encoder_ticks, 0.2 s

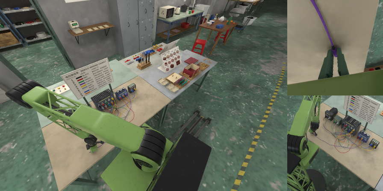R joints -18 77 139 -21 -50 -39, 509 213 4, 10 33 -94, -95 30 0, 12. Torso joints 924. Base. Camera -12 133 1062, 40 -52 -75, -79 -61 0
1848,2929,3631,1804,1478,1602,12,924,0,0,2048

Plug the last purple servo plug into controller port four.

1854,2913,3650,1813,1470,1620,0,924,0,0,2048
